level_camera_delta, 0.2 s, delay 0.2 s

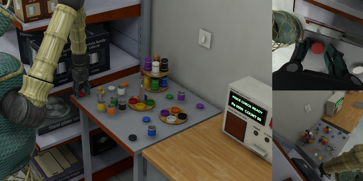R -300 1199 1986, 0 100 0, 81 0 59, 55. Base. Camera 1223, 0 51 86, 100 -1 0

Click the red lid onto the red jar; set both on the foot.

R500503500500500500500 B500500500
